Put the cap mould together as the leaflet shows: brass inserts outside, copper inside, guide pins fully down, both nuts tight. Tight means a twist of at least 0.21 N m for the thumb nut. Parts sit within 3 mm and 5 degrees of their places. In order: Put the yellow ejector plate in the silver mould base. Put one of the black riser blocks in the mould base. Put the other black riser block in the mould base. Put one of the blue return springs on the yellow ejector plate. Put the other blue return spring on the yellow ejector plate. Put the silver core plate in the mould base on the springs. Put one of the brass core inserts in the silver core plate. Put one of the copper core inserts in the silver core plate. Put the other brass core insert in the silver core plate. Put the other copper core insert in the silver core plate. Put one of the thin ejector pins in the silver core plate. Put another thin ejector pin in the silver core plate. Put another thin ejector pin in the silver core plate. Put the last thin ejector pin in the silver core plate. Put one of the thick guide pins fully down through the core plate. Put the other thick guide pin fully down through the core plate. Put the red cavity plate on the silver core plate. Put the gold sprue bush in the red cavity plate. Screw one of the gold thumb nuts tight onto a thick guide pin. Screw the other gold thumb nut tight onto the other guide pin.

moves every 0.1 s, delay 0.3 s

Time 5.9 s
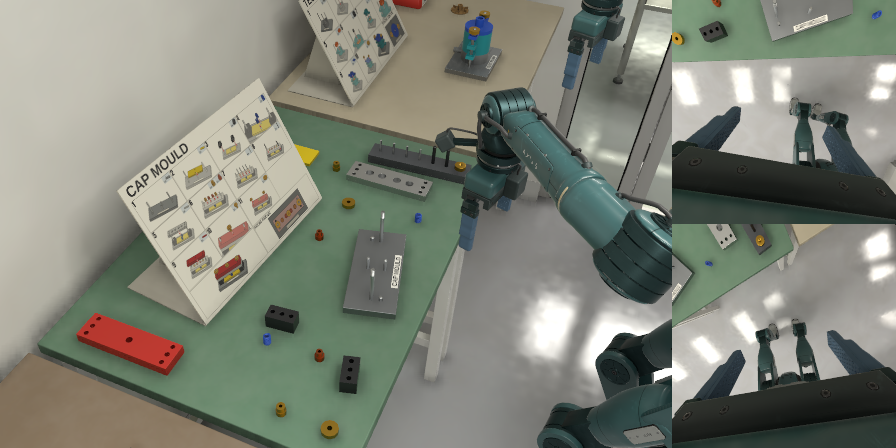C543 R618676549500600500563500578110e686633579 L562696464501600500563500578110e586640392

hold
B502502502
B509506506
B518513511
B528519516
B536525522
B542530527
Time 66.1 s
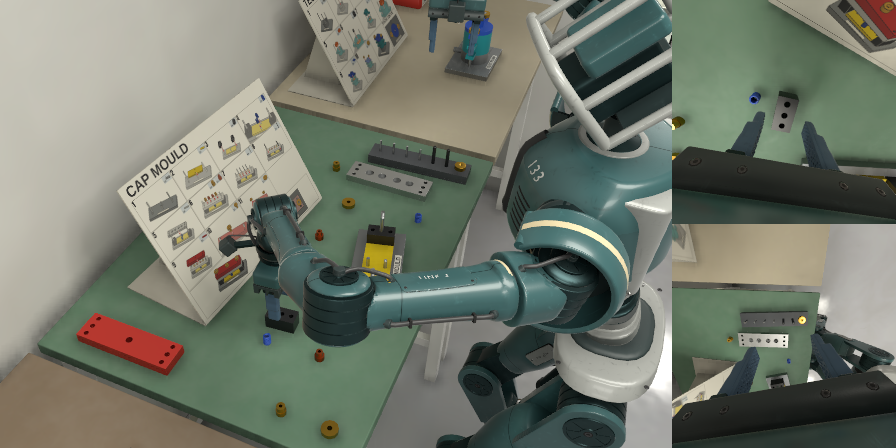C543 R563687591500600500599500484070e632662598 L478748467501600500531499595050e501670400

hold
L500511500
L500522500e498507505
L500527500e498509505
L499523500e498509505
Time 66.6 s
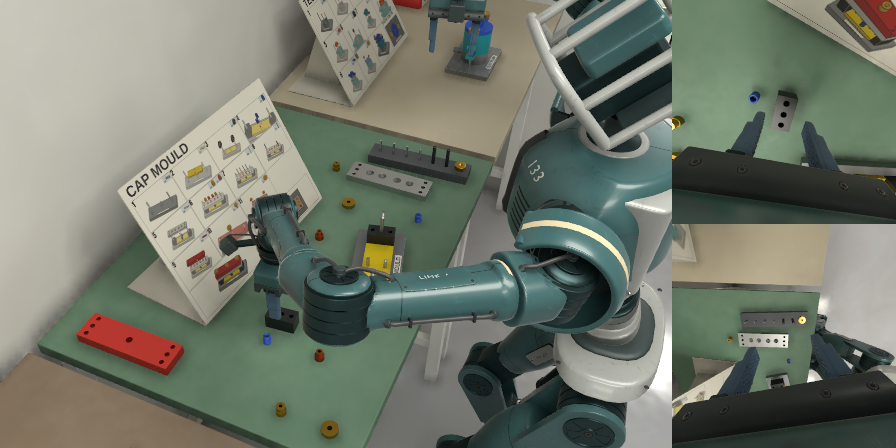C543 R563687591500600500599500484070e632662598 L478747467501600500531499595050e501670400

L500514500
hold
hold
L500500500501500500460
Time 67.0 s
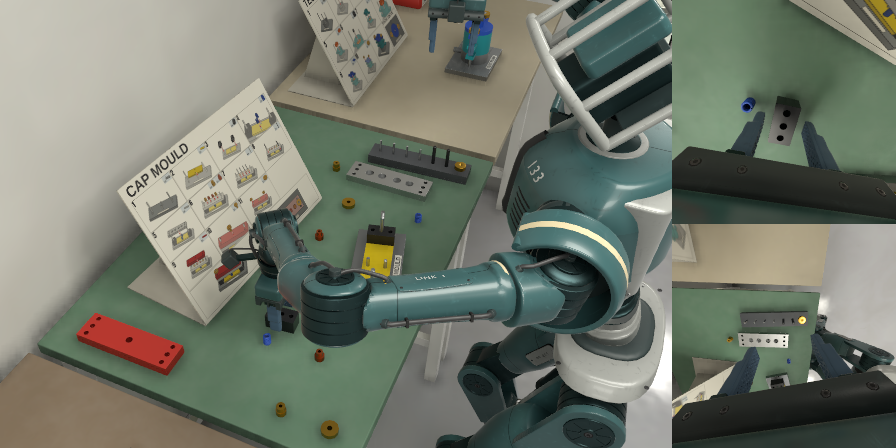C543 R563687591500600500599500484070e632662598 L478757467502600500531499595050e501673402

L500500500501500500460
L500500500500500500460
L500500500500500500460
hold
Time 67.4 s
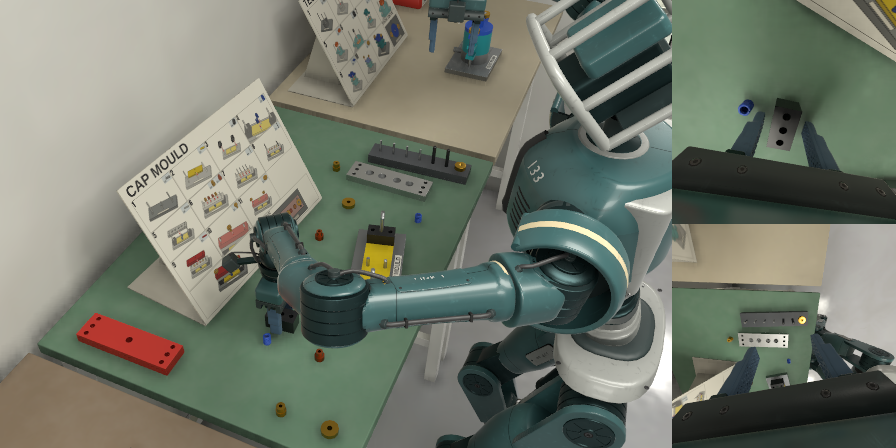C543 R563687591500600500599500484070e632662598 L478758467501600501531499595050e501674402

hold
hold
hold
L506491502500499500500
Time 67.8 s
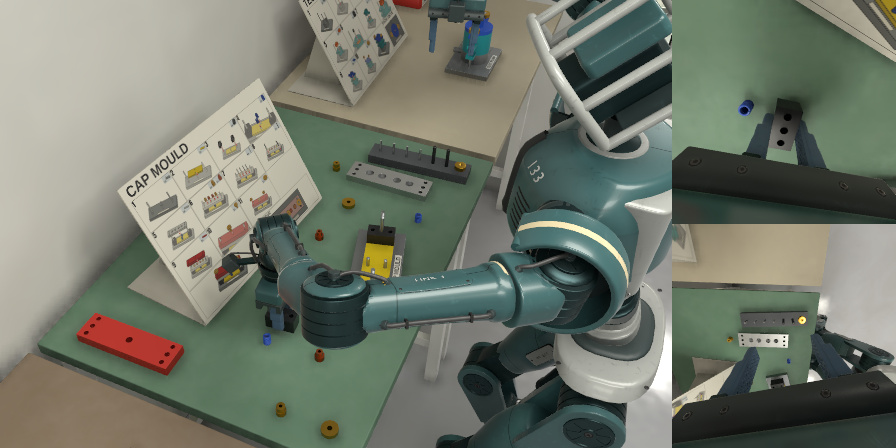C543 R563687591500600500599500484070e632662598 L478758467502600501531498595029e501674402

L515482504500498500500
L526472508500497500500
L535466510500497500500
L540463512500496500500e504476500
L541463512500495500500e504475503
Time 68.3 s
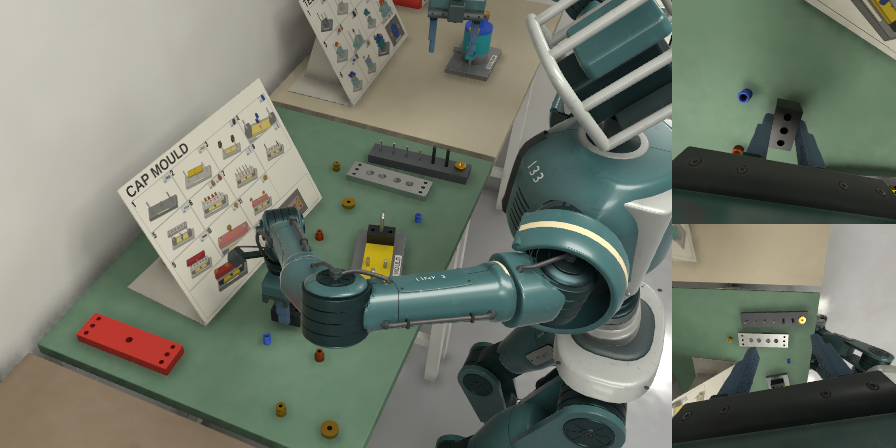C543 R563687591500600500599500484070e632662598 L482753468501600501529498596029e501672401

L542463512499495499500e503478506
L544466512499495499500e503480508
L545475513500495499500
L544485513500496500500
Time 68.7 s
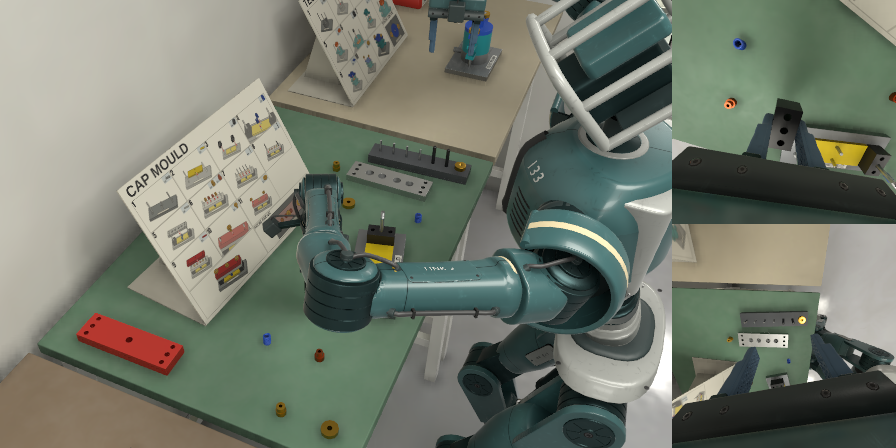C543 R563687591500600500599500484070e632662598 L499738473501600501523499597029e502663400

L532497510500497500500
L519504506
L508505502
hold
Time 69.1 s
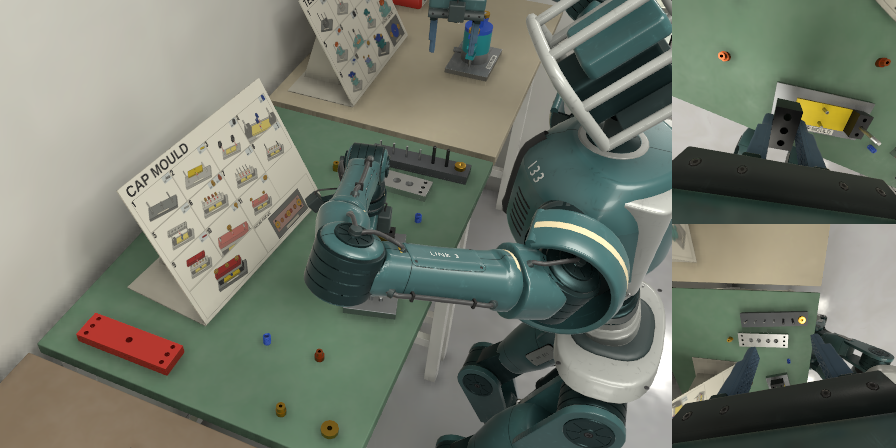C543 R563687591500600500599500484070e632662598 L517729478501600500517500599029e503656405

hold
hold
hold
hold
hold
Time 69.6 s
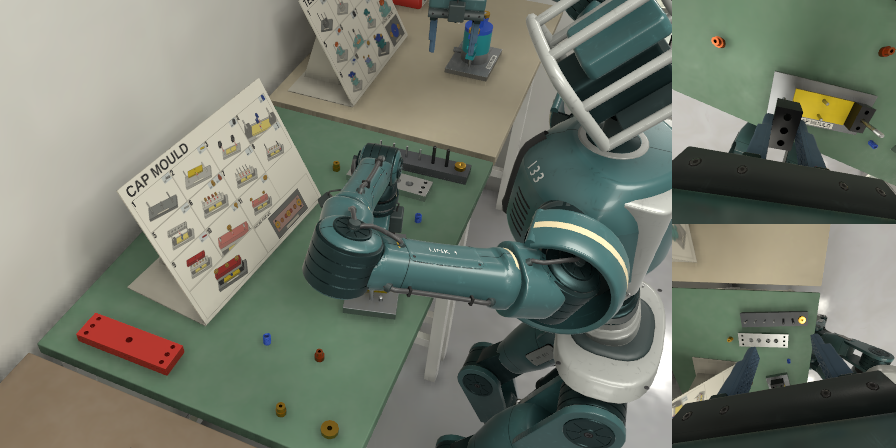C543 R563687591500600500599500484070e632662598 L520731478502600500516499599029e503656408

L499500500
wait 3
L501504500
L501507500
L500508500
L500506500
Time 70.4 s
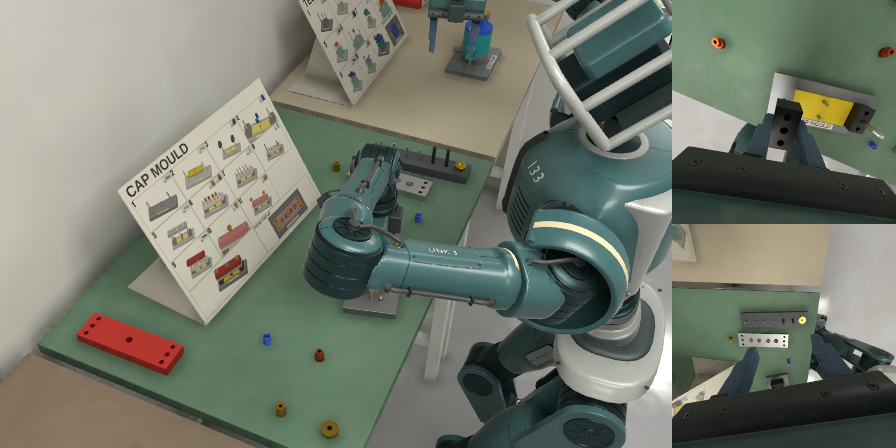C543 R563687591500600500599500484070e632662598 L520731478502600500516499599029e503656408

L500504500
hold
hold
hold
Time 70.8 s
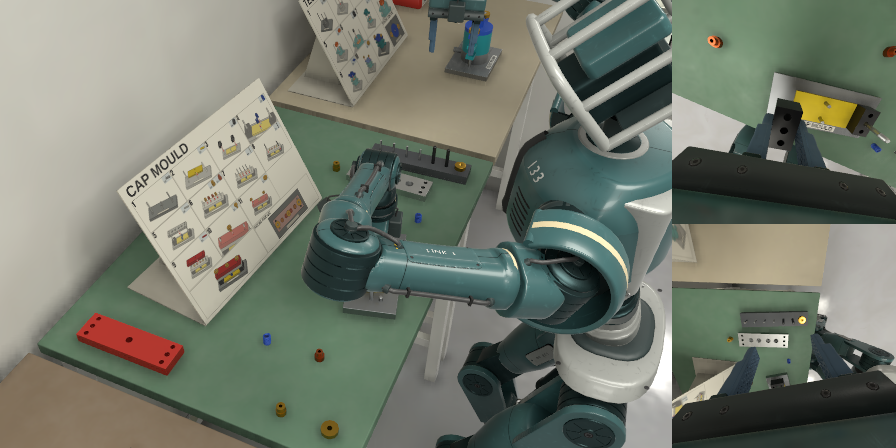C543 R563687591500600500599500484070e632662598 L520734478502600500516499599029e502658408

L500509500
L500518500
L500523500
L500523500e497509506
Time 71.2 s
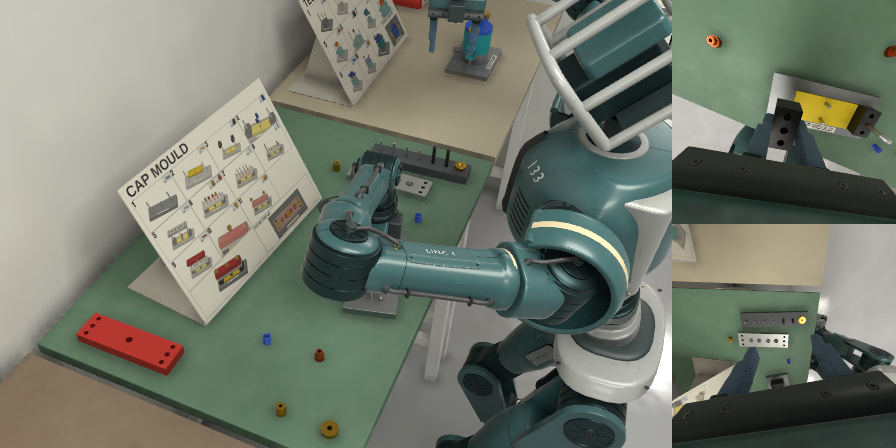C543 R563687591500600500599500484070e632662598 L520735478502600500516499599029e502658408

L500523500e497509506
L500523500e497510505
L500520500e498510506
L500516500
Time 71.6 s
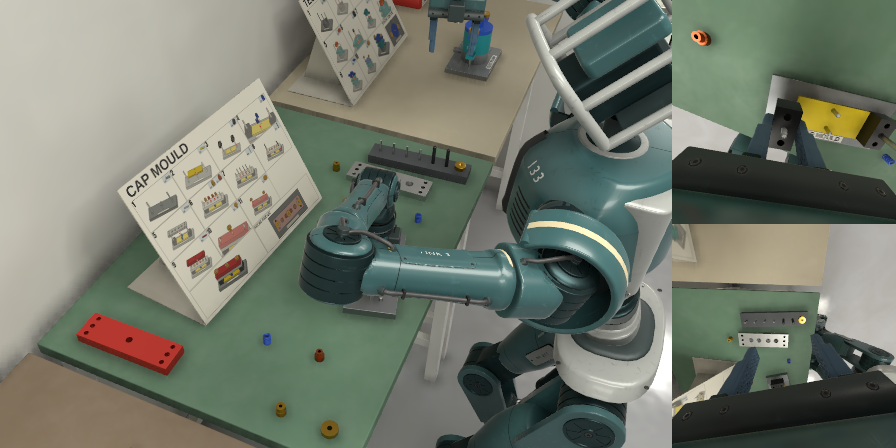C543 R563687591500600500599500484070e632662598 L520744478502600500516500599029e501662410

L500511500
L500508500
L500505500
hold
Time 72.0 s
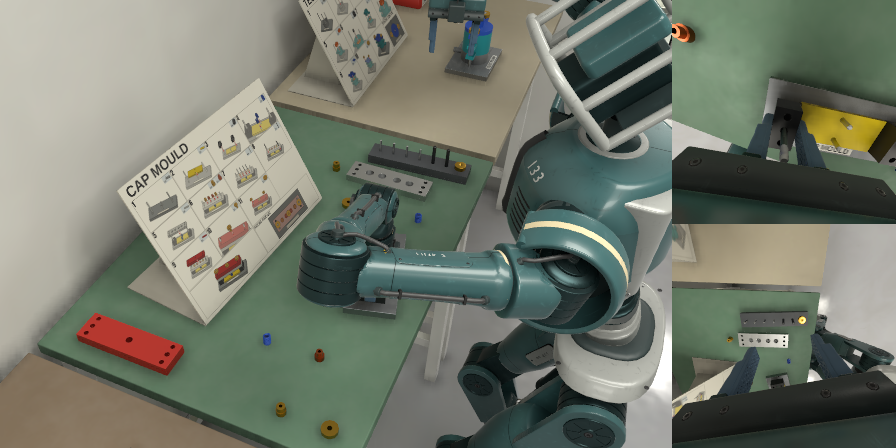C543 R563687591500600500599500484070e632662598 L520752478502600500516500599029e500666412

hold
L500502500500500499513
hold
hold
hold
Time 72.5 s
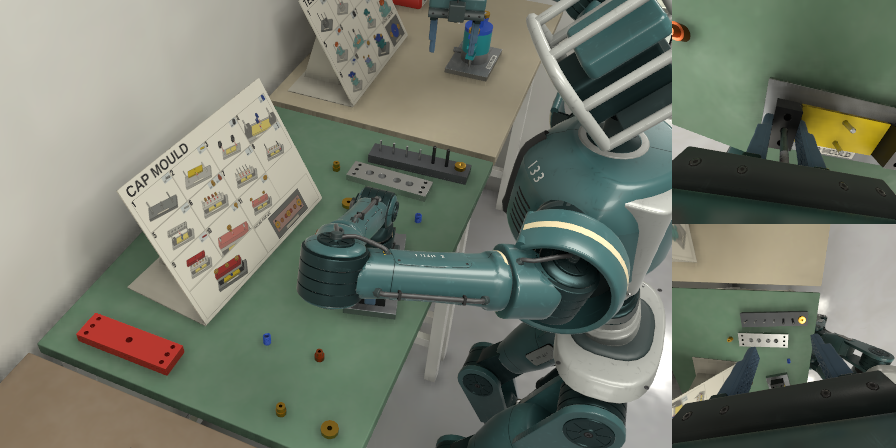C543 R563687591500600500599500484070e632662598 L520753478502600500516499599029e500667413

hold
hold
hold
L500487500
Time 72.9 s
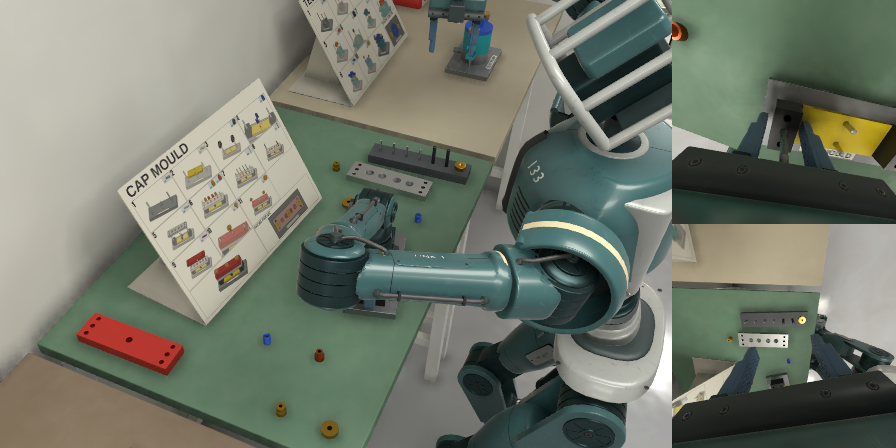C543 R563687591500600500599500484070e632662598 L520754478503600500516499599042e500668413

L499473500500500500492
L497460499
L496455498
L494462497e507479489
L489476495
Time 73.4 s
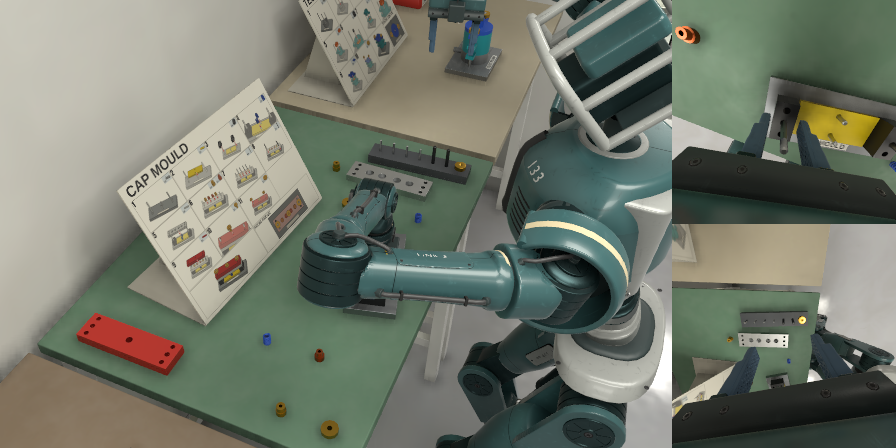C543 R563687591500600500599500484070e632662598 L520747478503600501516499599034e500665411

L477493489
L466505484
L458514479
L455517478500500501500
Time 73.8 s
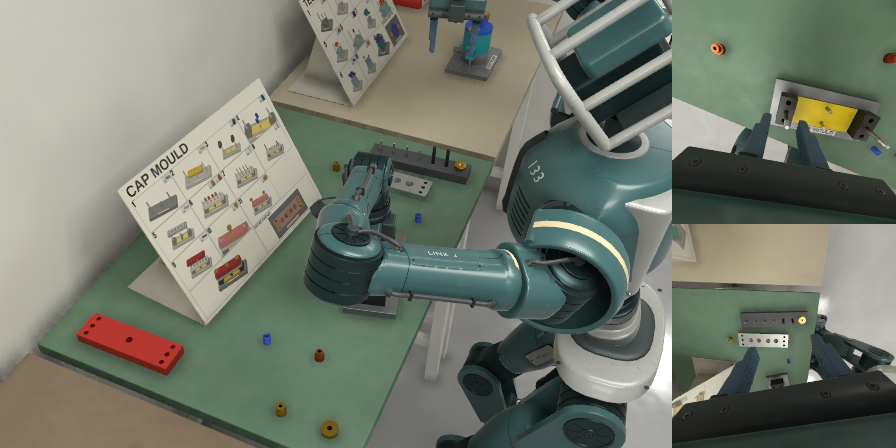C543 R563687591500600500599500484070e632662598 L516733477502600501516499599034e503658406

L453519477
L453519478
L452520477e501510491
L454519478
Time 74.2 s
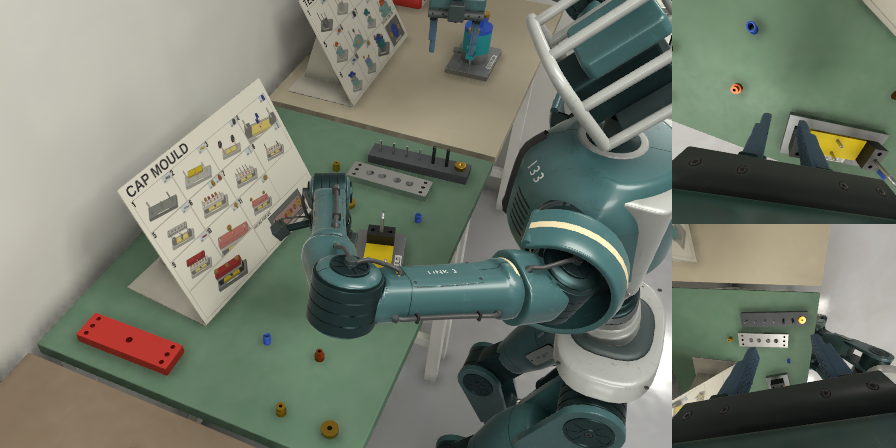C543 R563687591500600500599500484070e632662598 L498739469502600501516499599034e503663397

L458517480
L465515483
L479508490
L492503496
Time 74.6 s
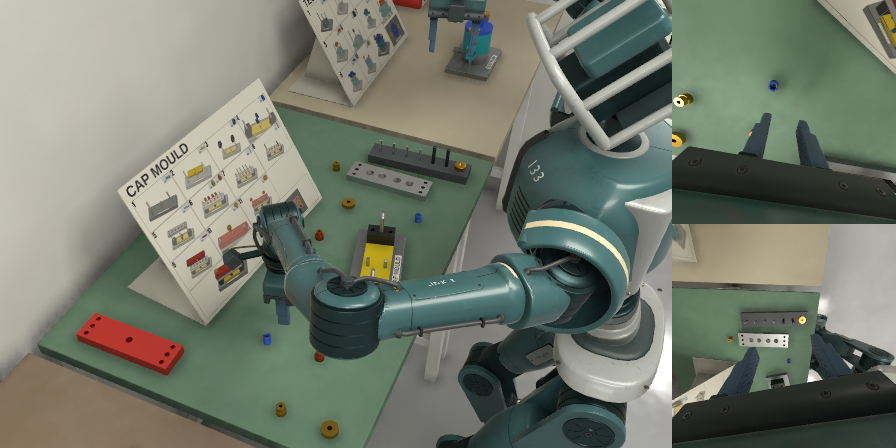C543 R563687591500600500599500484070e632662598 L479747460502600501516499599034e504667393

L500500500
hold
hold
hold
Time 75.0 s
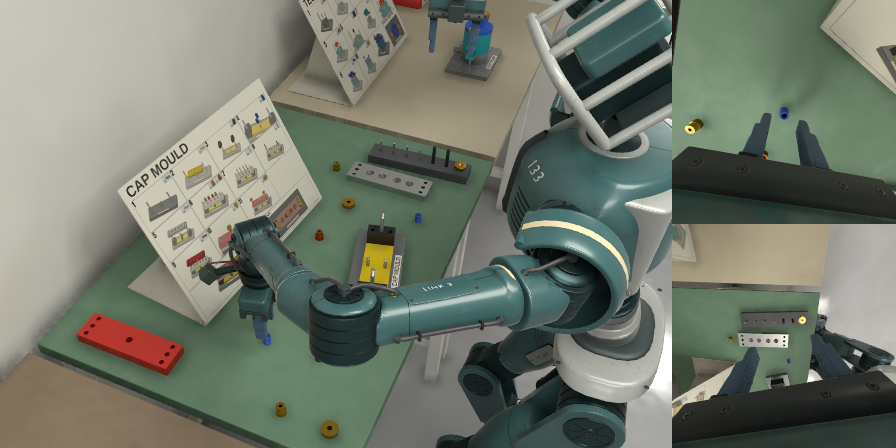C543 R563687591500600500599500484070e632662598 L471750456501600501516498599034e503671393

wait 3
L501509501
L501519501
L501524500
L500520499
L500512500
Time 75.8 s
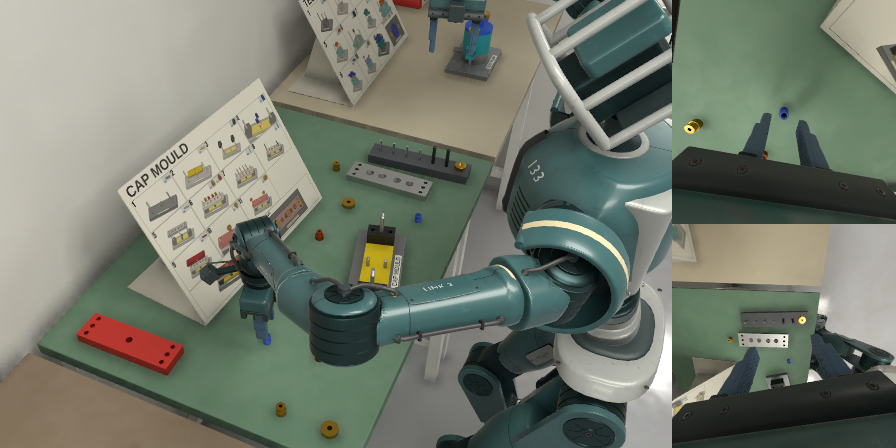C543 R563687591500600500599500484070e632662598 L472751457501600501516499599034e503671393

hold
hold
L500499500500500501466
hold
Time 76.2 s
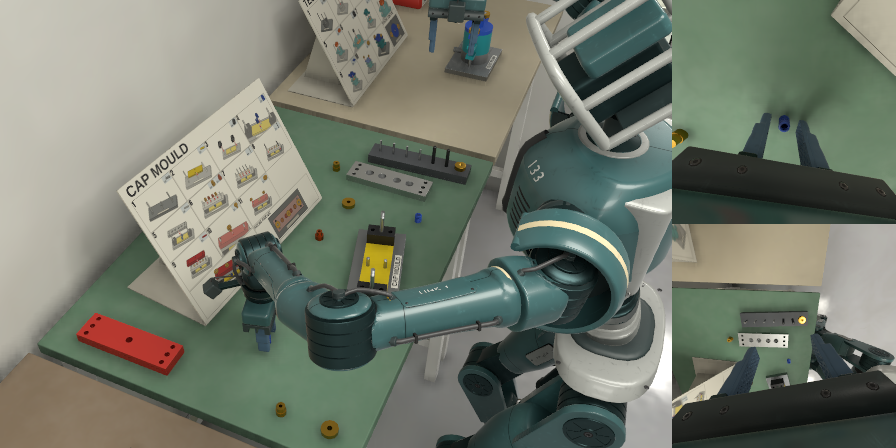C543 R563687591500600500599500484070e632662598 L472759456501600501516499599034e503675394

L500500500500500500500
hold
hold
hold
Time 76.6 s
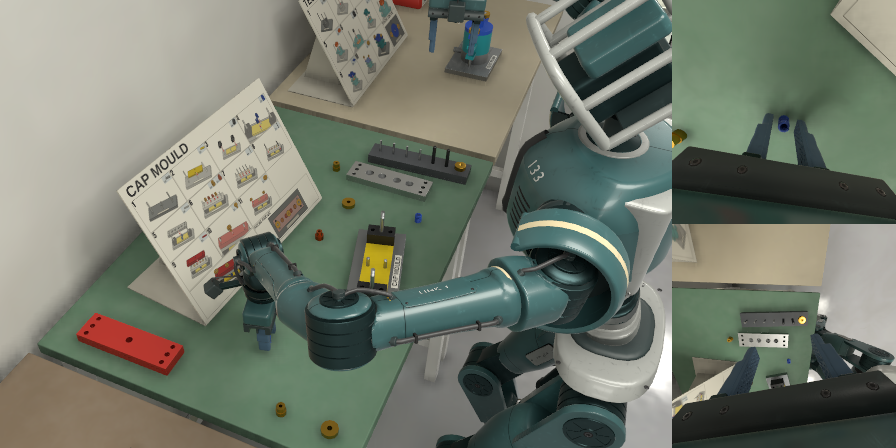C543 R563687591500600500599500484070e632662598 L472759457501600501516499599024e503675394

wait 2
L505495504e500495501
L512490509e500492502
L524486518e499489506
L534486525e498489510
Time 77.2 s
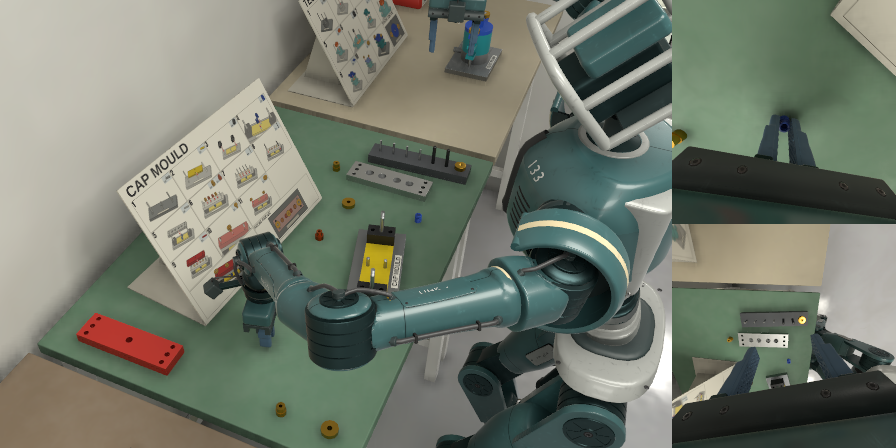C543 R563687591500600500599500484070e632662598 L472759457501600501516499599013e503675394

L539485530
L540485531
L541485531
L542484532
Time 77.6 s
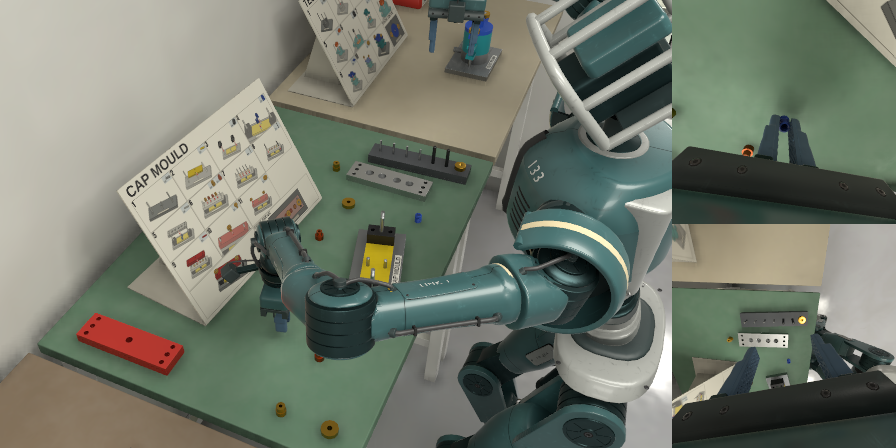C543 R563687591500600500599500484070e632662598 L481754463501600501516499599013e502671397

L542485532e497488529
L542487532e498487533
L543491532
L543494533
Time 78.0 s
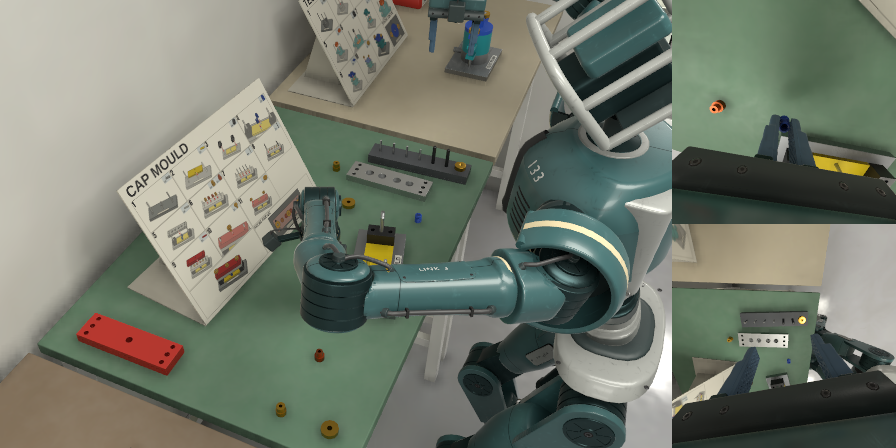C543 R563687591500600500599500484070e632662598 L498748476501600501516499599013e501667405

L541497531
L537499527
L526503520
L515506512
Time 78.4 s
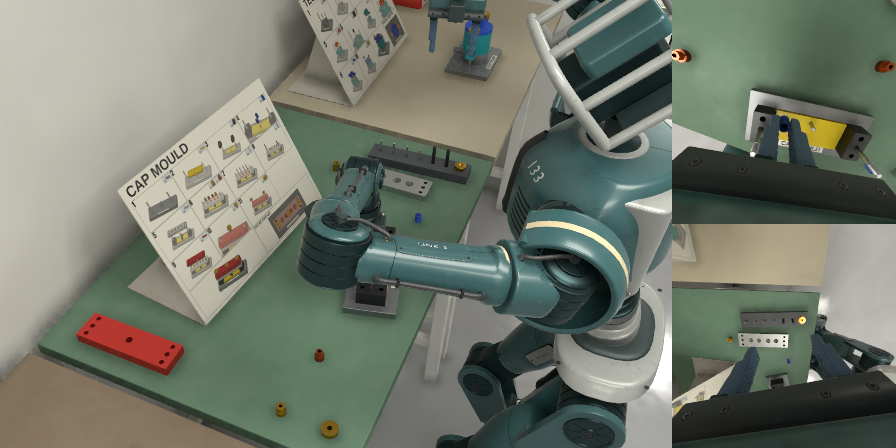C543 R563687591500600500599500484070e632662598 L516743489501600500516500599013e500663420

L506505505
hold
hold
hold
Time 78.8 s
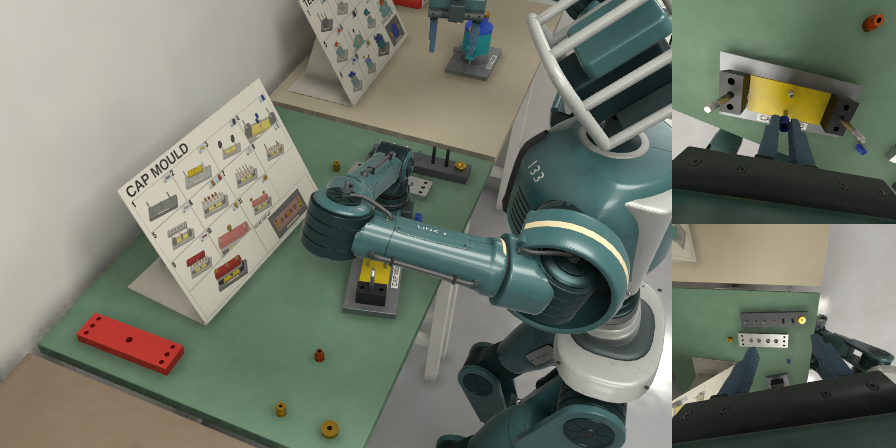C543 R563687591500600500599500484070e632662598 L527744497501600500516500599013e501664431

hold
hold
L499500499e501496501
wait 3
L500504500
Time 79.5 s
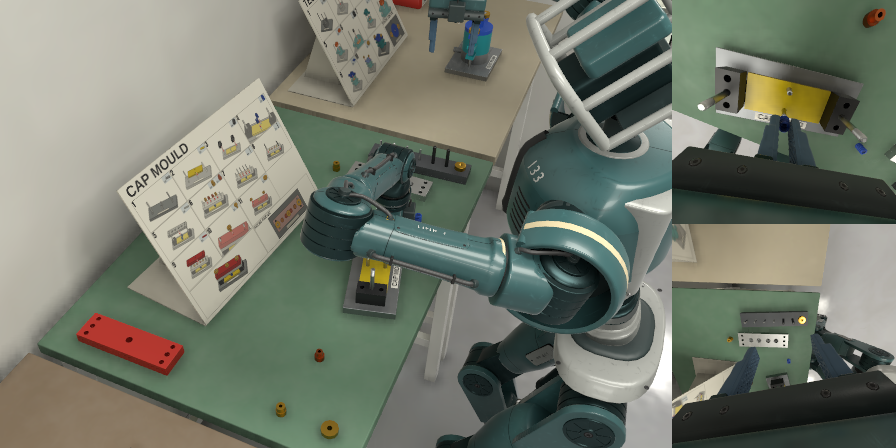C543 R563687591500600500599500484070e632662598 L527745497501600500516499599013e501664432

L500508500
L500509500
L500507500
L500504500
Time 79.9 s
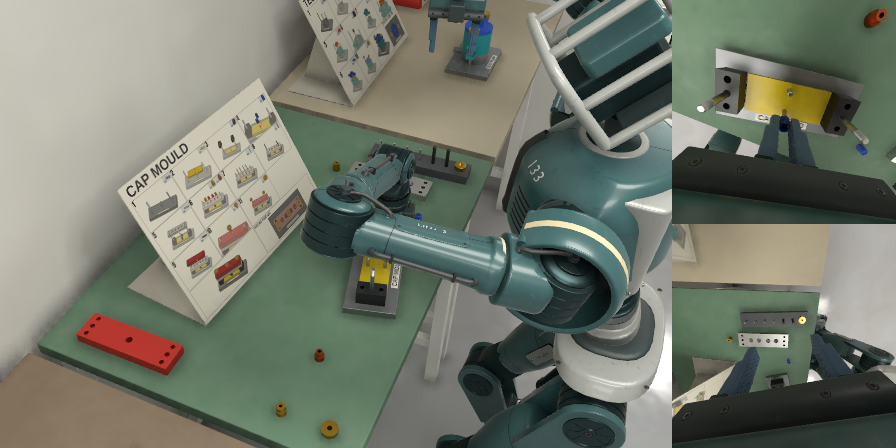C543 R563687591500600500599500484070e632662598 L527746497501600500516500599013e501663432

hold
hold
hold
L500505500
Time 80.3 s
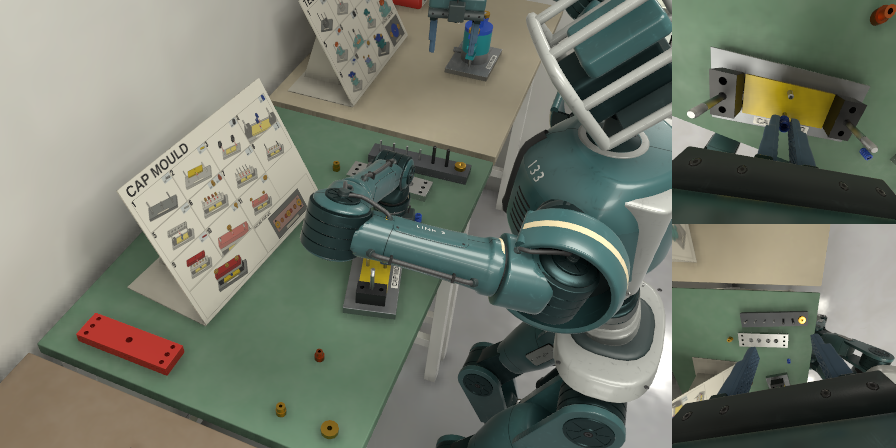C543 R563687591500600500599500484070e632662598 L527748497501600500516499599013e501665432

L500510500
L500511500
L500509500
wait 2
L500501500500500500512
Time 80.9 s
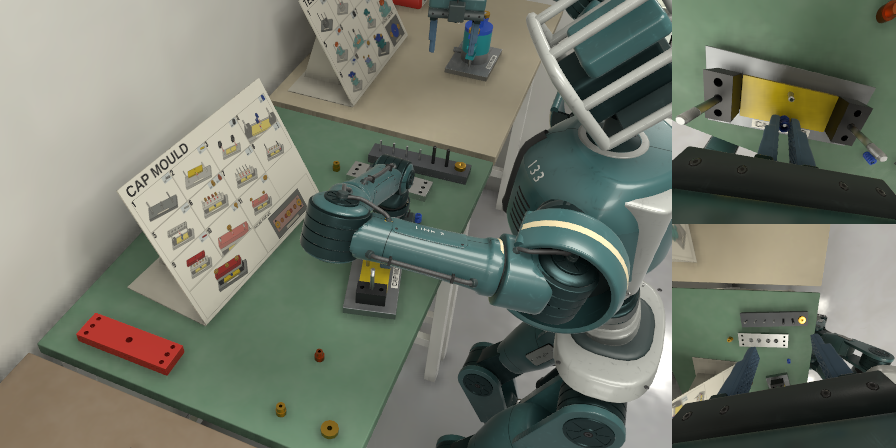C543 R563687591500600500599500484070e632662598 L527751497501600500516500599013e501667433

hold
hold
hold
hold
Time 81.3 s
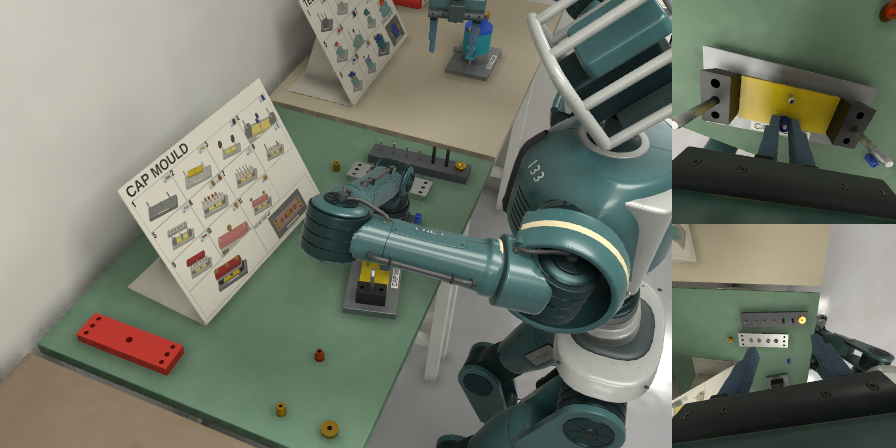C543 R563687591500600500599500484070e632662598 L527752497501600500516500599016e501668433

hold
L499488499
L498474495
L493463487
L489459477e502476466
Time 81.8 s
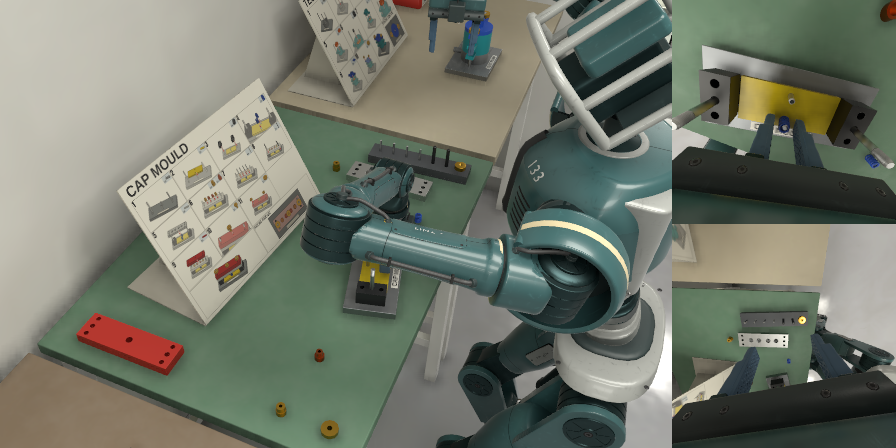C543 R563687591500600500599500484070e632662598 L527752497501600500516500599025e501668433

L485460469e504477459
L482463465
L480468461
L479471458
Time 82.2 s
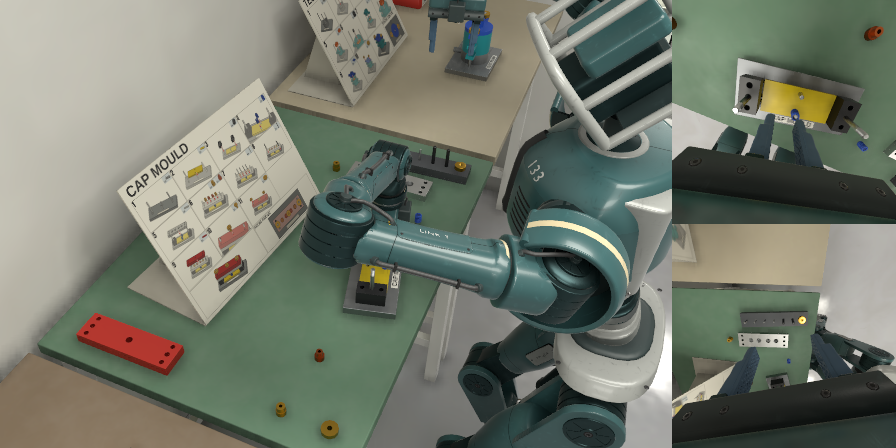C543 R563687591500600500599500484070e632662598 L524737491501600501516499599025e501661425

L479473457499500500500
L478474458
L478473458e519497454
L478474458
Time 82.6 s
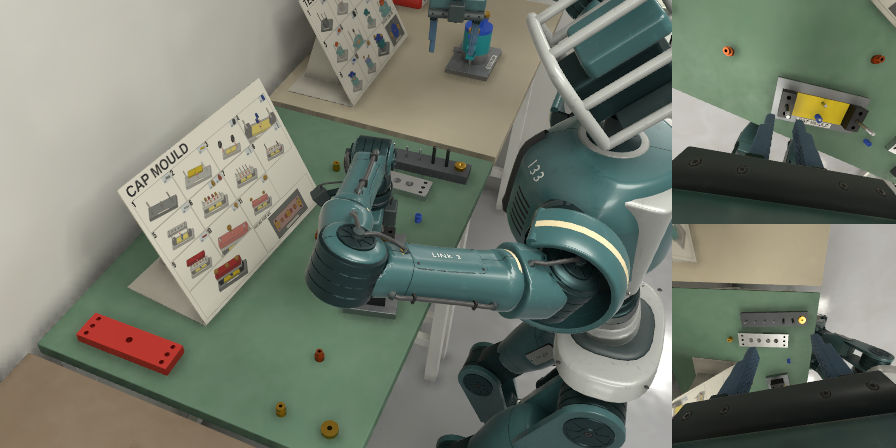C543 R563687591500600500599500484070e632662598 L516724474501600501516499599025e504655404

L478473457
L478474457
L478474457
L478474457
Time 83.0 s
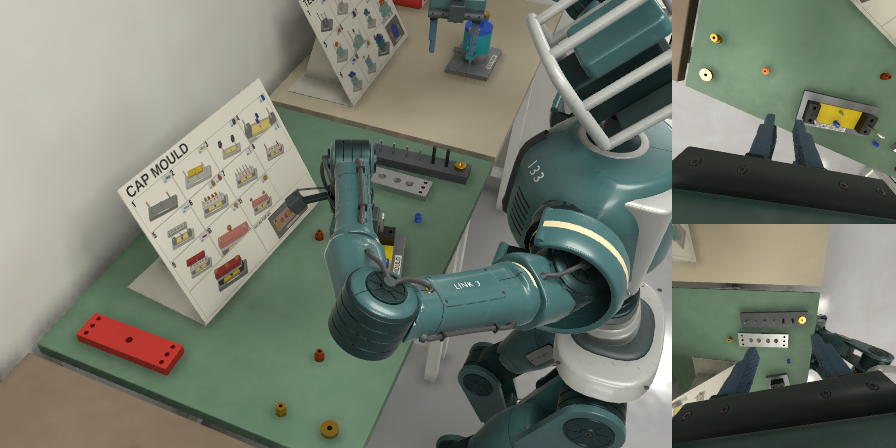C543 R563687591500600500599500484070e632662598 L507713457501600501516499599025e511655384

L478473457
L478473457
L478473458e514503485
L479475459e512500489
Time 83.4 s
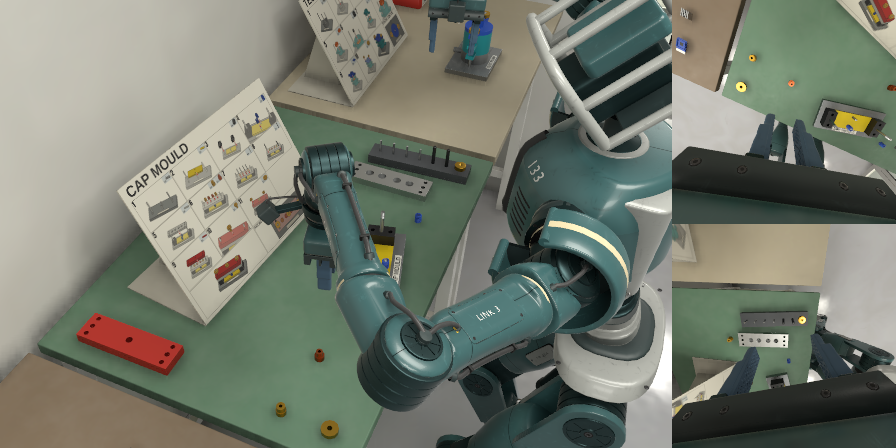C543 R563687591500600500599500484070e632662598 L498702440501600502516498599025e519659370

L483480466
L487487475
L493494487
R500500500 L497498496
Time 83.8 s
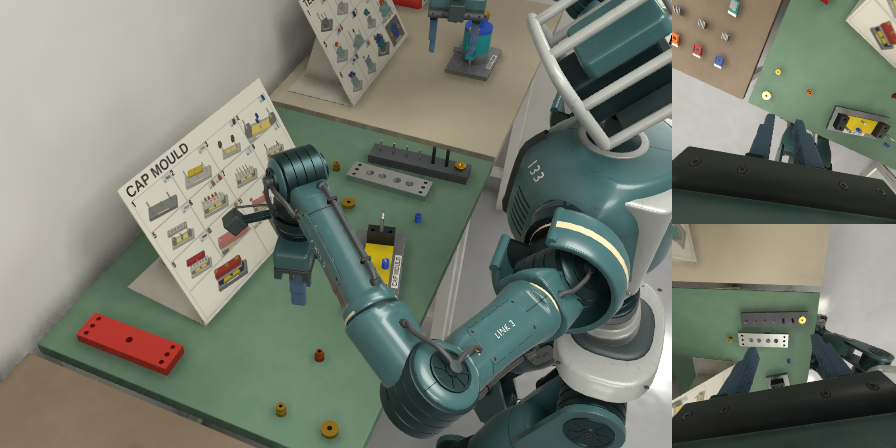C543 R563687591500600500599500484070e632662598 L489691423501600502516498599025e525661363

hold
hold
R496515487500498500464
R492531473500496500500
R489541465500495500500
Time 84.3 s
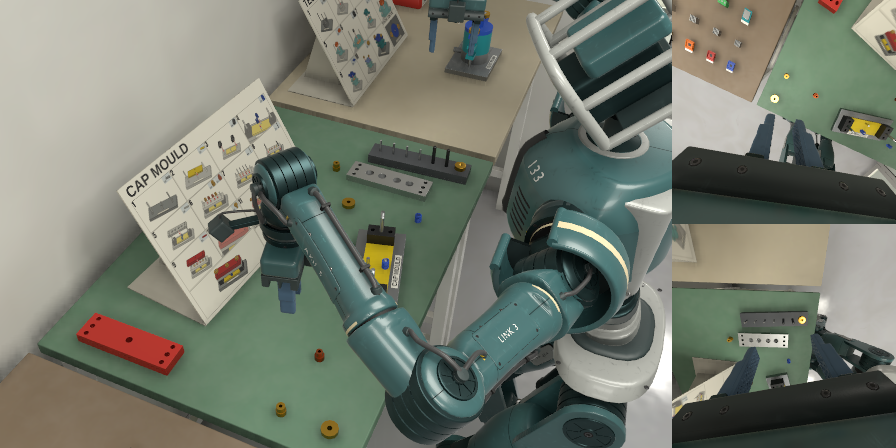C543 R563687591500600500599500484070e632662598 L486689418500600501516499599025e527662362

R489542464500495500500
R489544462500494500500e486500501
R489543463499494500500e482497500
R488544462499494501500e477499500
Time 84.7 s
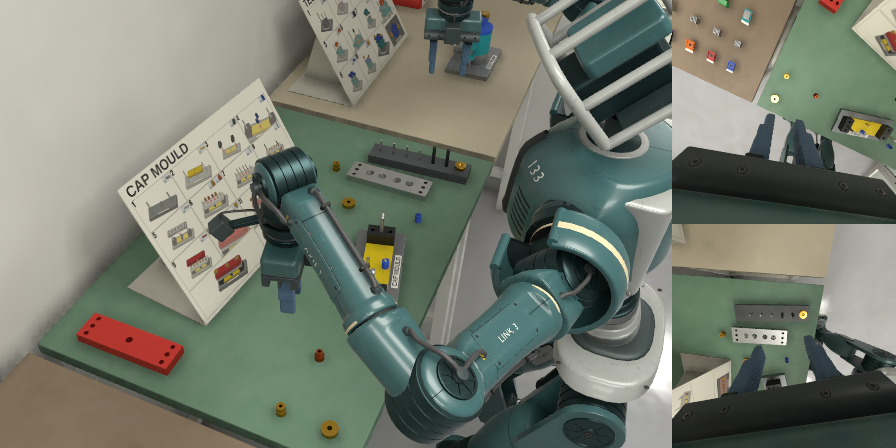C543 R560698583500600501599500489049e630663599 L486689418500600501516499599025e527662362

R488543463500495501500
R489543462500495500500
R488544462499495500500
R488544463499495501500
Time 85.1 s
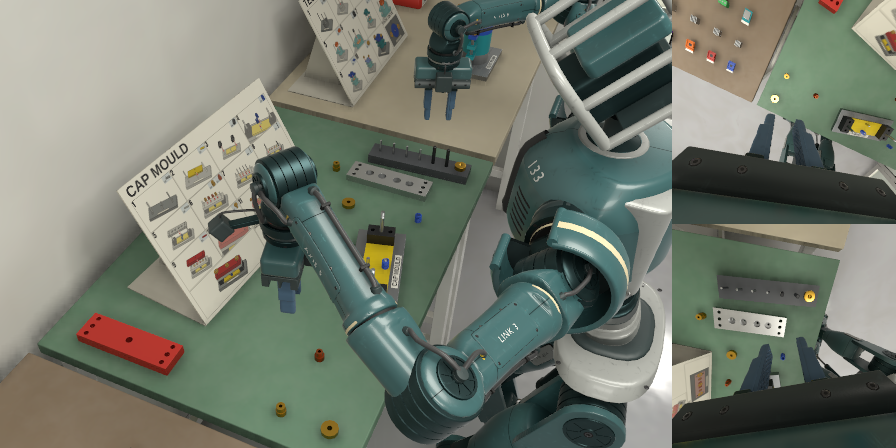C543 R555716567500600501600500497034e623663599 L486689418500600501516499599025e527661362

R488543464500494501500
R489541465500495501500e456509488
R490536469500496500500e461509488
R494522481499497500500e476507491
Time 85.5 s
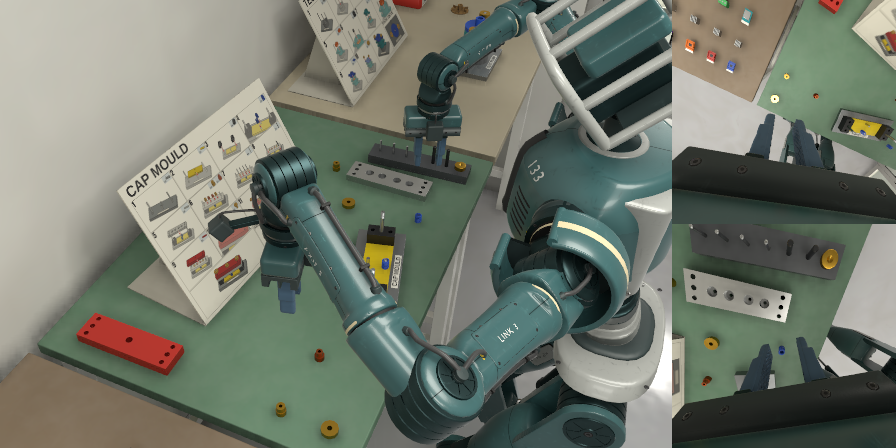C543 R550734552500600501600499504034e607665598 L486689418500600501516499599025e527661362

hold
hold
R500500500500500501500
hold
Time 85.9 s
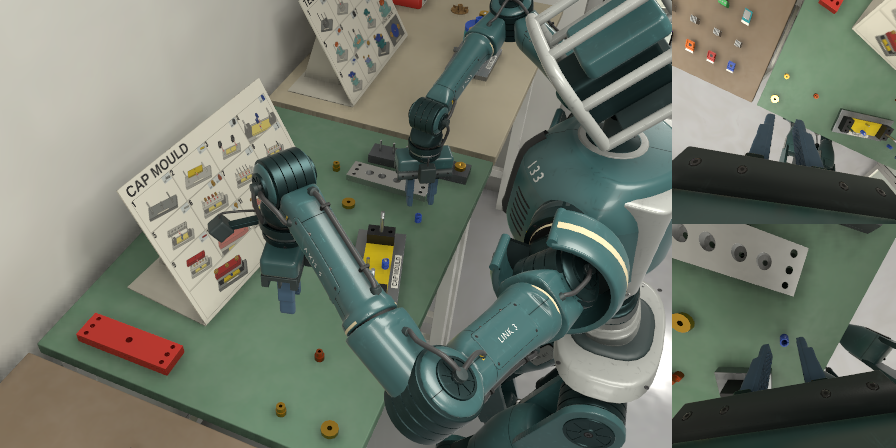C543 R546749540501600501599499511034e592669594 L486689418500600501516499599025e527662362

hold
R500509498
R500519496
R500523497
